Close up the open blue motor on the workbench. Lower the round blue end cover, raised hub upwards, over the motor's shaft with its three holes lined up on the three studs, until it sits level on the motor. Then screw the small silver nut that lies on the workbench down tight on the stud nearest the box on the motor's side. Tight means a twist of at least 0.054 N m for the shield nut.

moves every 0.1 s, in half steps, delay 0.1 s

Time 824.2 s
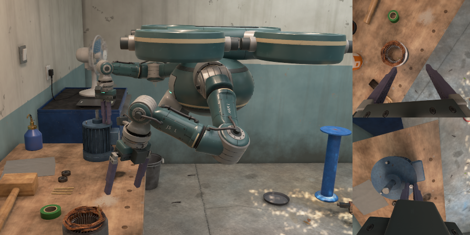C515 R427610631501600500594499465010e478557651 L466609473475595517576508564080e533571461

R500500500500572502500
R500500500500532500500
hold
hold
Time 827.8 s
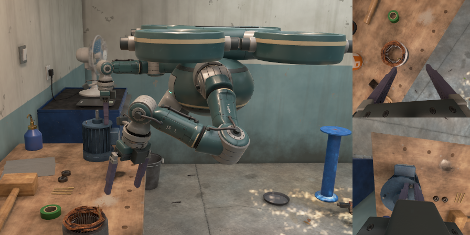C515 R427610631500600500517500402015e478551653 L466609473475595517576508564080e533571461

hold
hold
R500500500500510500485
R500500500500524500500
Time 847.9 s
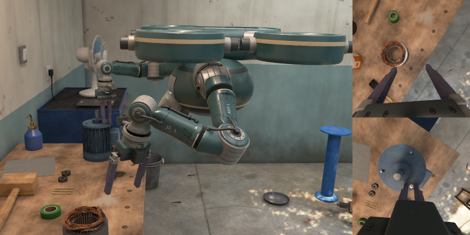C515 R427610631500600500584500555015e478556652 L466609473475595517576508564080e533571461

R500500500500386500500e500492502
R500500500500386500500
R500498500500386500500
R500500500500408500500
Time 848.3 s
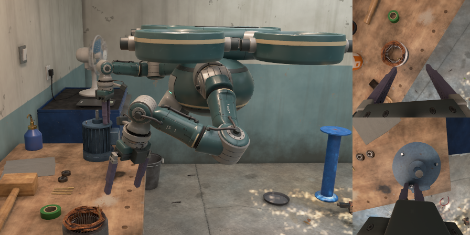C515 R427610631500600500519500598015e478554652 L466609473475595517576508564080e533571461

R500500500500452500500
hold
hold
hold
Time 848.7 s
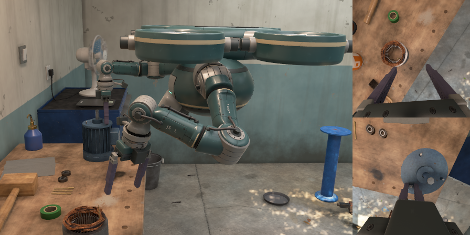C515 R427610631500600500477500597015e478554652 L466609473475595517576508564080e533571461

hold
hold
R500502500
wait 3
R500500500500510500485
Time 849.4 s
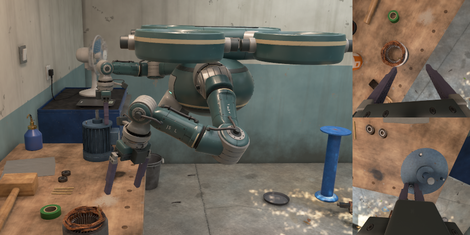C515 R427610631500600500477500597015e478554652 L466609473475595517576508564080e533571461

R500500500500522500500
R500500500500550500500
R500500500500576500500
R500500500500590500500e502498502
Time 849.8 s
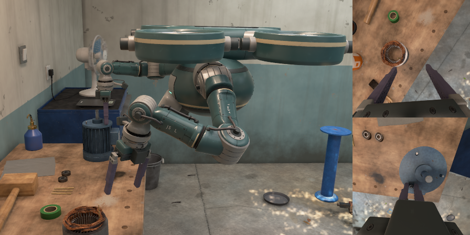C515 R427610631500600500494500600011e478555652 L466609473475595517576508564080e533571461

R500500500500592500500
R500500500500594500500
R500500498500594500500
R500500498500596500500
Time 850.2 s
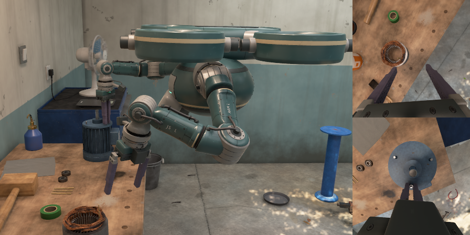C515 R427610632500600500554500584010e478555652 L466609473475595517576508564080e533571461

R500500498498588500500
R500500498498558500500
R498500498500526502500
hold
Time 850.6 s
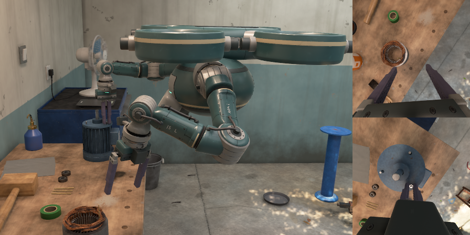C515 R427610632500600500591500542010e478556652 L466609473475595517576508564080e533571461

hold
hold
R498500500498544500500
R498500500498580500500e500498502
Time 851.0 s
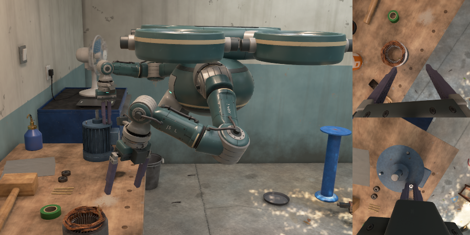C515 R427610632500600501592500539010e478556652 L466609473475595517576508564080e533571461

R500500498500568500500
hold
hold
hold
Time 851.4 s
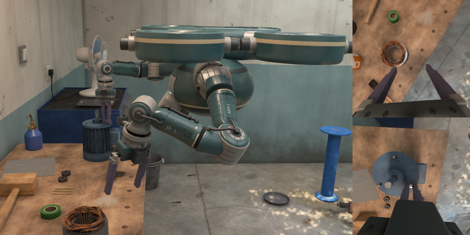C515 R427610632500600501600500501009e478556652 L466609473475595517576508564080e533571461

R498500498498500500517
hold
hold
hold
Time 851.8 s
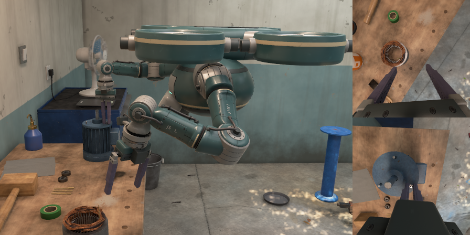C515 R427610632500600500600500501009e478556652 L466609473475595517576508564080e533571461

R500500500
hold
R502490502
R504472499
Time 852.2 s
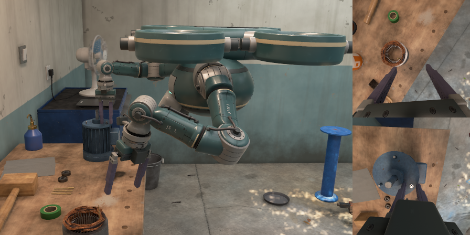C515 R427610631500600500600500501026e478556652 L466609473475595517576508564080e533571461

R510458498503500508500
R524458496505500519500
R536464495507500529500
R545468493505502534500
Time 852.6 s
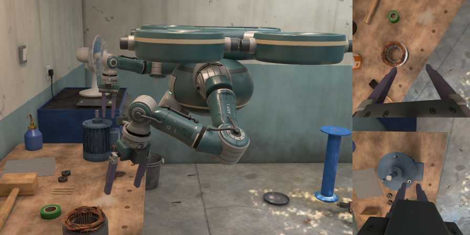C515 R430602631491600502600509501026e481554656 L466609473475595517576508564080e533571461

R547470491505500534500
R547472491505500534500
R539476492504500528500
R529482493503500520500
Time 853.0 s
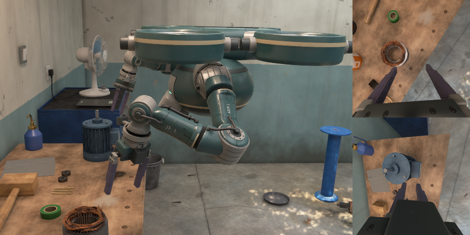C515 R439596629467594506594533501026e494551665 L466609473475595517576508564080e533571461

R517490495502500512500
hold
hold
hold
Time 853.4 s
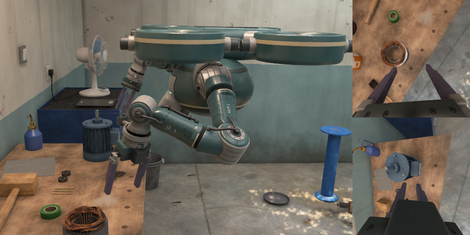C515 R442594628460591508592540502026e499549668 L466609473475595517576508564080e533571461

hold
R500498500
hold
hold
hold
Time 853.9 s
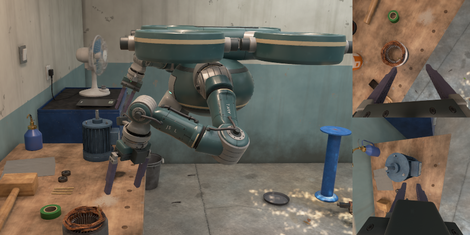C515 R442594628460591507592540502026e499549668 L466609473475595517576508564080e533571461

hold
hold
hold
hold
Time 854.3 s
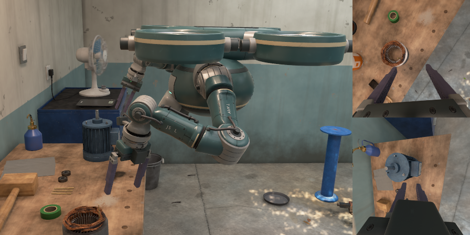C515 R442594628460591507592540502026e499549668 L466609473475595517576508564080e533571461

hold
hold
hold
hold
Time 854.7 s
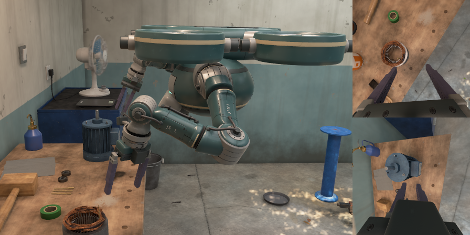C515 R442594628460591507592540502026e498549668 L466609473475595517576508564080e533571461

done
